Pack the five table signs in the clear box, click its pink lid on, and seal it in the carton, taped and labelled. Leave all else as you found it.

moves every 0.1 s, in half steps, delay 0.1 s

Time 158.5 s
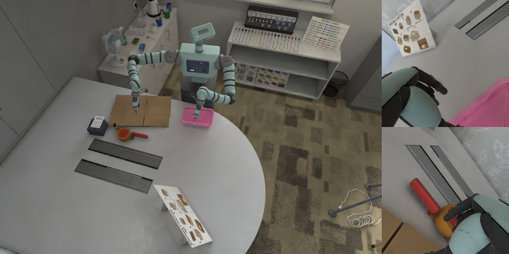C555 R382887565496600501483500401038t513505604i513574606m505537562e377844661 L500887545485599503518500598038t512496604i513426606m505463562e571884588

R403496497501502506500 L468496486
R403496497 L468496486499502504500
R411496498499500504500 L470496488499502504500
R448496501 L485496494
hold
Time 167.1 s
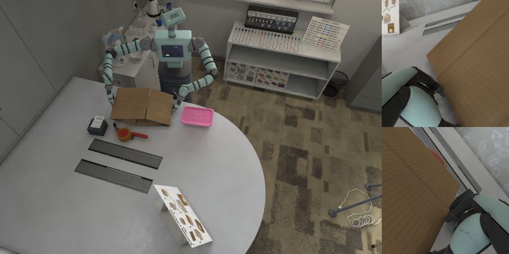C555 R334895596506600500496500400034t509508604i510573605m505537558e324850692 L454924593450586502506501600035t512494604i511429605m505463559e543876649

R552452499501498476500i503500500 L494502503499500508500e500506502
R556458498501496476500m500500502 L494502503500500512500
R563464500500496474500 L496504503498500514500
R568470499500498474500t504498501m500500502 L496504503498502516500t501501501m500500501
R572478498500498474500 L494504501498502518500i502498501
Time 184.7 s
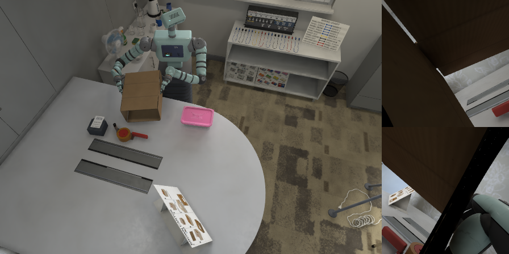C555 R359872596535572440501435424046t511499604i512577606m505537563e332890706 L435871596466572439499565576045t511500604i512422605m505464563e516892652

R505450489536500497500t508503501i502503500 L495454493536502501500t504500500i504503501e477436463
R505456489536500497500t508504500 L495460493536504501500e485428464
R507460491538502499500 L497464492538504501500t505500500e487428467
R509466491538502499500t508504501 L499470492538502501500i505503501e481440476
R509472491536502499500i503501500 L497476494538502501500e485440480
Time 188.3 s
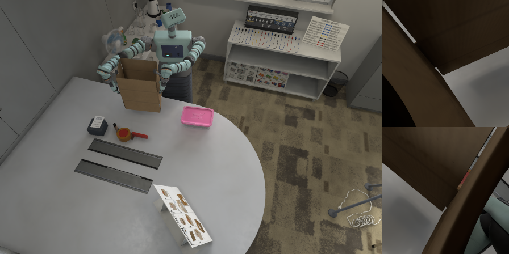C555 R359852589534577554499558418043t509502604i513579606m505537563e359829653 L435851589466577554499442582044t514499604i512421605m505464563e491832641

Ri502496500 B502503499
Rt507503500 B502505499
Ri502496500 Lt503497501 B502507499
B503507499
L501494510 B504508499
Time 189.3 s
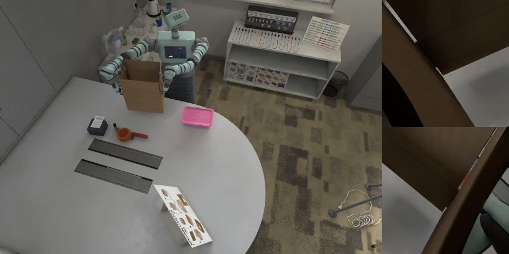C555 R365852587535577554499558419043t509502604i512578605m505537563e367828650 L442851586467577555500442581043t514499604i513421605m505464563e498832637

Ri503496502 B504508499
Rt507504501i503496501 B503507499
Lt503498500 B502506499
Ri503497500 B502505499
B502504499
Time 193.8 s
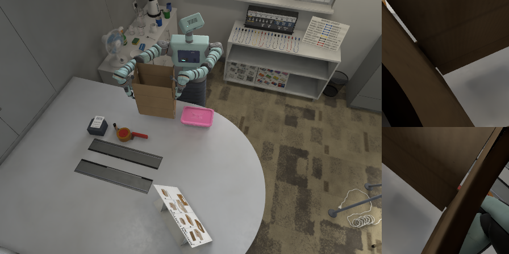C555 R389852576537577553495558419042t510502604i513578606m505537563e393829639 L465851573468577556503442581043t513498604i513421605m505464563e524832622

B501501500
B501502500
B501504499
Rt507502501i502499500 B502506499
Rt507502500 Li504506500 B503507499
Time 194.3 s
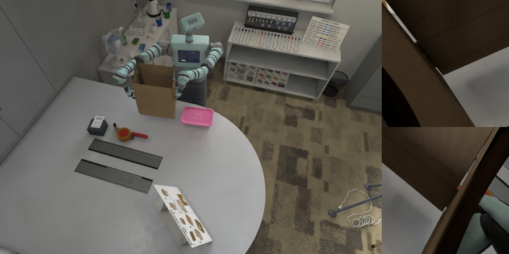C555 R389852576537577553495558419043t509502604i513578606m505537563e394829639 L466851573469577556503442582043t514498604i513421606m505464563e525832622

B503507499
Rt507501500 B504508498
B504509498
Li504505501 B504509498
Ri502500500 B504509499
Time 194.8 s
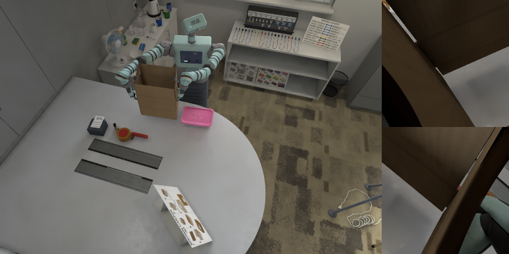C555 R394852574537577552495558419043t509502604i513578605m505537563e398829637 L470851570469577556504442582043t514498604i513422605m505464563e529832619

B504509499
B503508498
B503508498
B503507499
B502506499
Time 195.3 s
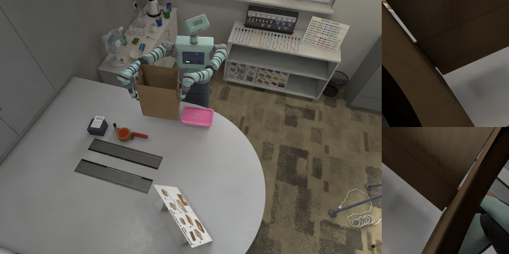C555 R398852572537577552494558419043t509502604i513579605m505537563e402829635 L474851568469577556504442582043t514498604i513421605m505464563e533832616

B502505499
Lt502500501 B502503500
hold
B500501500
B500502499
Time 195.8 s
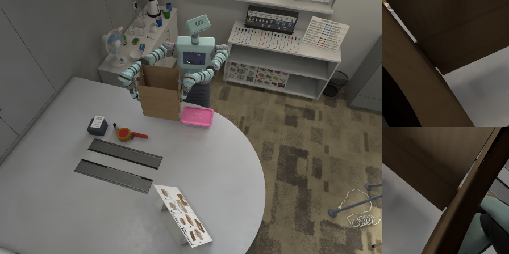C555 R399852572537577552494558419043t510502604i513579605m505537563e404829635 L475851567469577556504442581043t513499605i513422605m505464563e534832616

B501503499
Lt503500500i504505502 B502504499
B502505499
B503506499
Rt507502501 B503507499
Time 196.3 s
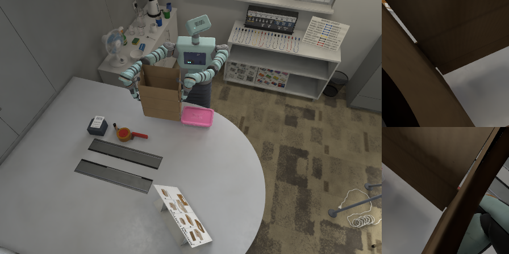C555 R401852571538577552494558419043t509502604i513579605m505537563e406829634 L477851566470577556505442581043t513499605i513422606m505464563e536832614

Ri503500501 Lt503500499 B503509499
Li504504500 B504509498
Lt503501499 B504509498
B504509499
B504509499
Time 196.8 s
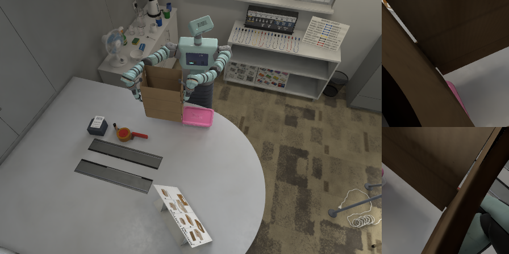C555 R405852569538577552494558419043t510502604i513579606m505537563e410829632 L481851564470577556505442582044t514499604i513422605m505464563e541832611

Rt507501500 B503508498
B503508498
Lt503500500 B503507499
B503506499
Ri502499500 Lt502499501 B502504499
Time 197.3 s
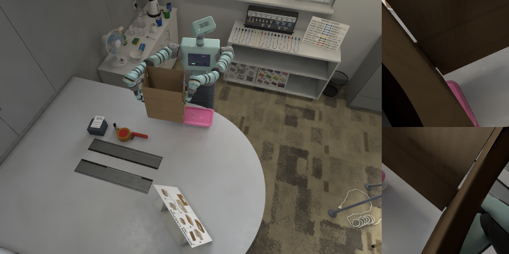C555 R408852567538577551493558419043t510502604i513579606m505537563e413829630 L484851562470577556505442582044t514499604i513422605m505464563e544832609

B501503499
hold
Ri502499500
Rt506500501 B501501500
B501503500
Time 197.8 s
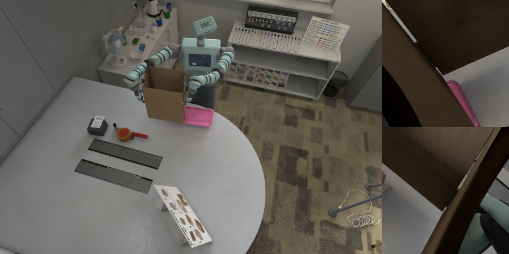C555 R409852567538577551493558419043t510502604i513579605m505537563e414828630 L485851561470577557506442581043t513499605i513422605m505464563e545832608

Li504504501 B502505499
Rt507500500 B502506499
B503507499
Lt503500500 B503507499
B503508499
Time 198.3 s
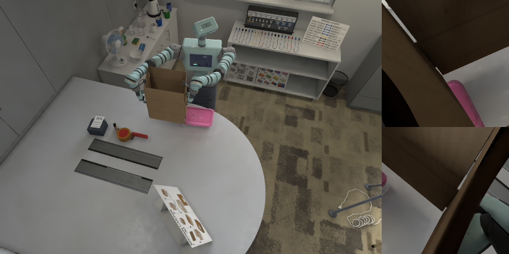C555 R412852566538577551493558419043t509502604i513578605m505537563e417829628 L488851559470577557506442581043t513498605i513421605m505464563e548832607

B504509498
B504509498
B504509498
Rt507501501 B504509499
B503509499
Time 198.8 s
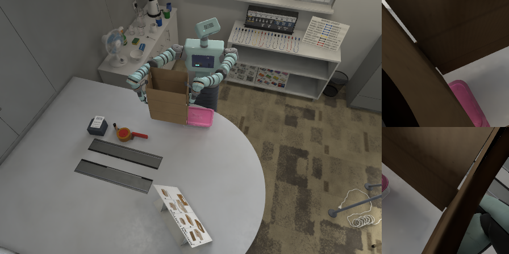C555 R415852564539577551492558419043t509501604i513578605m505537563e421829627 L491851557471577557506442581043t513498605i513421605m505464563e551832604

Lt503501499 B503508498
B503507499
Rt507501500i503500501 B502505499
B502504499
Li503504500 B502503500
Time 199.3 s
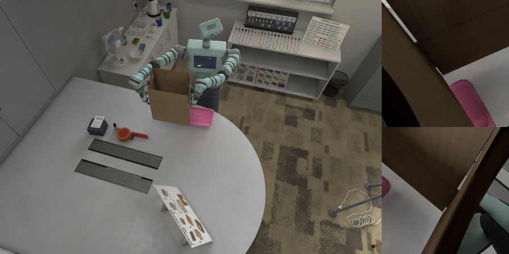C555 R418852562539577551492558419043t510502604i513578605m505537563e424828625 L494851555471577557507442581044t513499604i513421605m505464563e555832602

Lt503500500
hold
Lt503499501 B500502499
Li504504501 B501503499
Ri502500500 Lt503499501 B502504499
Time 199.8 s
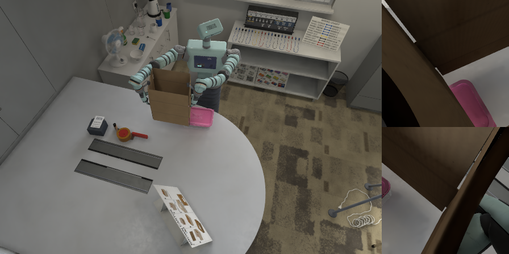C555 R418852562539577551492558419043t510502604i513579606m505537563e425829625 L494851555471577557507442581044t513499604i512421605m505464563e556832601

Lt503499500 B502506499
Lt503499500 B503507499
Ri502500500 Li504504502 B504508499
Li504505502 B504508498
B503509498
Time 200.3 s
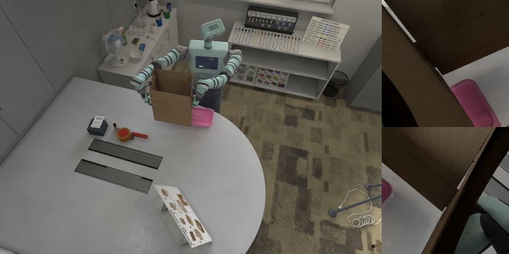C555 R422852560539577551491558419043t510502604i513579605m505537563e429829623 L498851553471577557508442581043t513498604i512421606m505464563e559832599

B503509499
B504509499
Ri502499500 Li505505501 B504509498
B503509498
Lt503500500 B503508499
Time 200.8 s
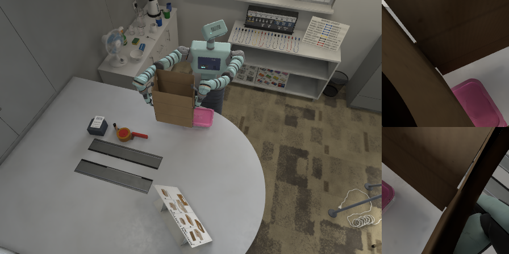C555 R426852558540577551491558419043t510502604i513579605m505537563e434828621 L502851550472577557508442581043t513498604i512421606m505464563e563832596

B503506499
Ri502499500 Li505505500 B503505499
Lt503500500 B502504499
B501503499
hold
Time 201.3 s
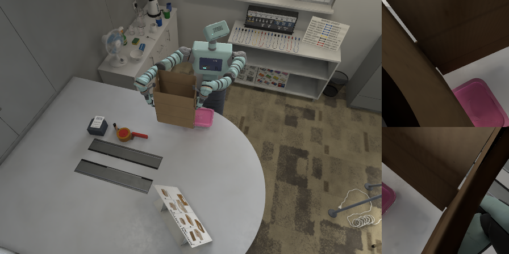C555 R428852557540577550491558419043t510502604i513579605m505537563e436828620 L504851549472577558508442581043t513498604i513421605m505464563e565832594

Ri502499501 Li504505501
B501502500
B501503500
B502504499
B503506499
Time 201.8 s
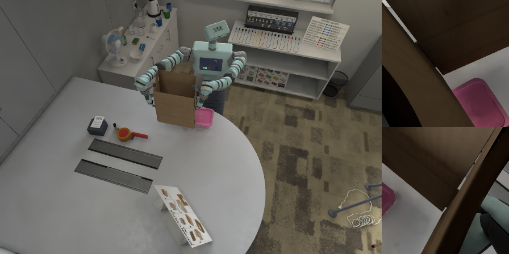C555 R429852557540577550490558419043t509502604i513578605m505537563e436829619 L505851549472577558508442581043t513499604i513421605m505464563e566832594

B503507499
Rt507502500 Li504505502 B503508499
B503509498
B504509498
B504509498
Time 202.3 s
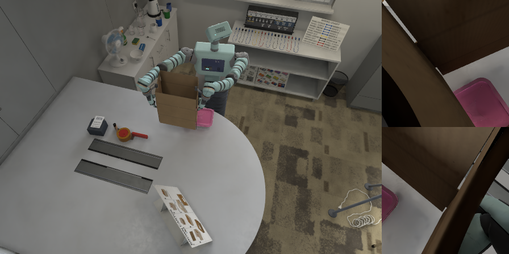C555 R433852555540577550490558419043t509502604i513579605m505537563e441829617 L509851546472577558509442581043t514498604i513422606m505464563e570832591

Rt507502501 B504509498
B503509499
Li504505500 B503508499
B503507499
B503507499
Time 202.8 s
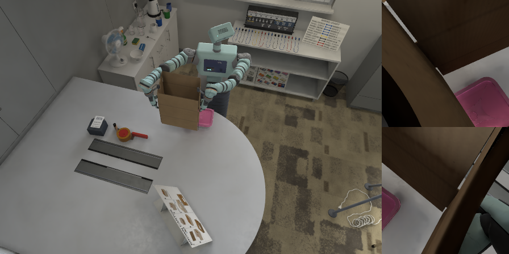C555 R436852553540577550490558419043t509502604i512579605m505537563e444828616 L512851544473577558509442581043t513499604i513422605m505464563e574832589

B502506499
Lt503499501 B502504499
hold
B501501500
hold
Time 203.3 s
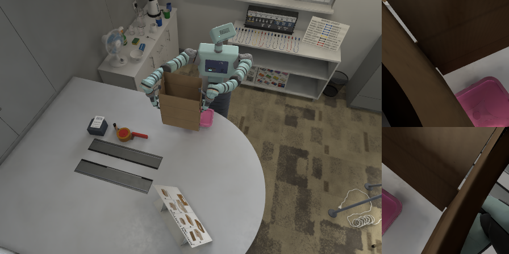C555 R438852552541577550489558419043t509502604i512579605m505537563e447828614 L514851542473577558509442581043t513499605i513422605m505464563e576832587

B500501499
Li504504501 B500502499
B501503500
Ri503498500 B502503500
Lt503500499 B502504499
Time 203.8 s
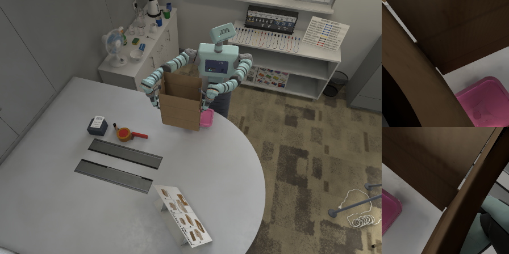C555 R439852552541577550489558419043t509502604i513579605m505537563e448828614 L515851542473577558510442581043t513498605i513421605m505464563e577832586

B502505499
B502506499
B503506499
B503507499
B503508499
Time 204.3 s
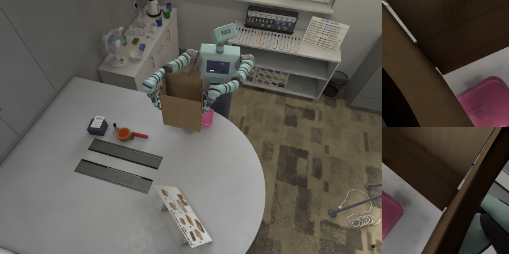C555 R441852550541577550489558419043t509502604i513579605m505537563e450828612 L517851540473577558510442581043t513498604i513421605m505464563e579832584

Ri503498501 B503509498
B504509498
Lt503500501 B504510498
B504511498
B505511498
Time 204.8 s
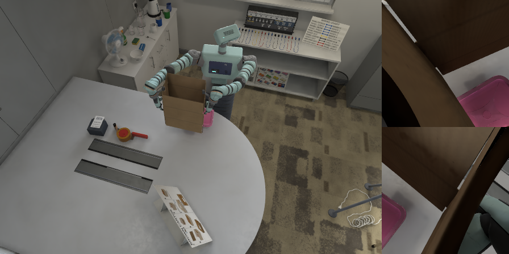C555 R446852548541577549488558419043t509502604i513578605m505537563e455829610 L521851537474577558510442581043t513498604i513421605m505464563e584832581

B505511498
Rt507503500 B505512498
Ri502499501 Li504505502 B505513498
B506513498
B506513498
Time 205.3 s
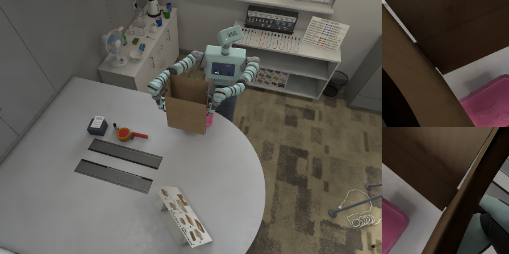C555 R450852545542577549488558419043t509502604i513579606m505537563e459829608 L526851534474577558511442581043t514498605i513421606m505464563e588832578

Li504505501 B506514497
Ri502498500 Lt502501499 B506515497
Li504504500 B506515497
B506515497
B506515498
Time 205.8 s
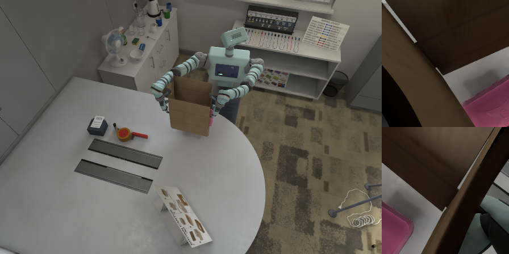C555 R457852541542577548487558420043t509502604i513579605m505537563e467829603 L532851529475577559512442581043t514499604i513422606m505464563e596832572

B507515498
B507515497
Rt507503501 B506516497
B506516497
Lt503500501 B507516497
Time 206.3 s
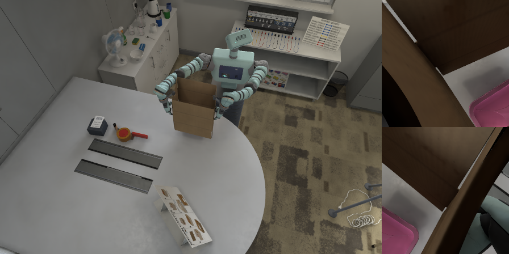C555 R463852537543577548486558420043t510502604i513579605m505537563e473829600 L538851525475577559513442581044t513499604i513422605m505464563e601832568

B507516497
B507516497
Ri502497500 B507516497
Lt503500500 B506516497
B506515498
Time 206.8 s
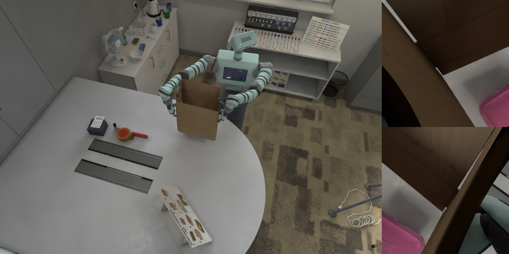C555 R470852533543577548485558420043t510502604i513579605m505537563e482828595 L545851519476577559514442580043t513499605i513422605m505464563e610832561

B507515498
B507515497
B506515497
B506515497
B506514497
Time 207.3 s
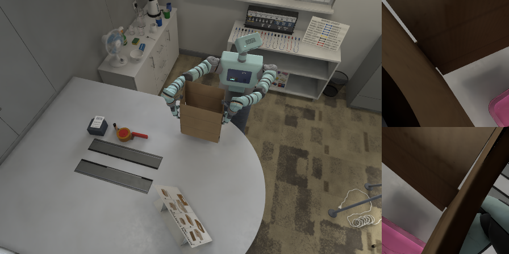C555 R476852529544577547484558420043t510502604i513579605m505537563e488828591 L551851515477577560514442580043t513499604i513422605m505464563e615832556

Ri503497501 B506514498
B505514498
B505513498
Rt507503501 B505512498
B505512498
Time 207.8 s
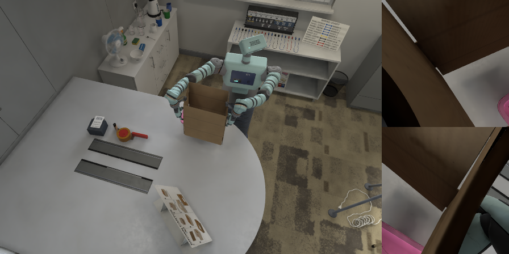C555 R482852525544577547483558420043t510502604i513578605m505537563e495829587 L557851511477577560515442580043t513499604i513422605m505464563e622832550

Ri502498501 Li504503500 B505511498
B505511498
B504510498
Rt507502500 Li504504501 B504510498
Lt503501499 B504509498
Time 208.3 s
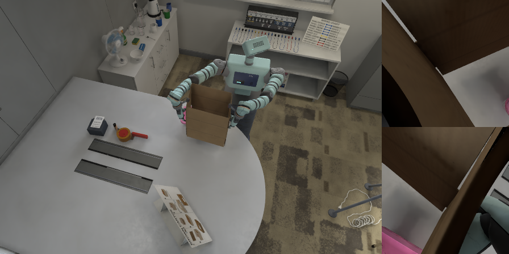C555 R487852522544577546483558420043t509502604i513578606m505537563e500829584 L561851507478577560516442580044t513499604i513421605m505464563e627832546

B503508498
B503508499
B503507499
Lt503500500 B503506499
Li504504502 B502505499
